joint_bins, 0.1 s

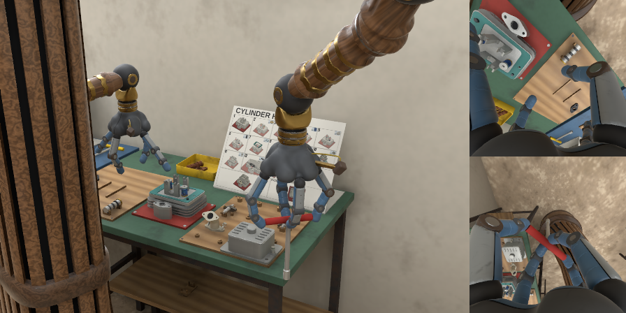R joints 73 91 -146 138 42 -55 -75, 314 -352 238, 0 0 -100, -91 42 0, 103, tips 0 -61 178, 14 0 178, 0 61 178, -13 0 178. L joints -18 -31 28 126 14 -97 14, 308 369 141, 0 0 -100, -94 -34 0, 82, tips 0 51 179, 146 0 158, 0 -51 179, -146 0 158. Torso joints 663. Base. Camera -448 -1131 807, 58 73 -36, 79 -62 0

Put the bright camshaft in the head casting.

128 128 128 128 128 128 128 115 128 128 128 128 128 128 128 128 128 128 128 128 128 127 127 127 128 129 128 107 128 128 128 128 128 128 128 128 128 128 128 128 128 128 128 128
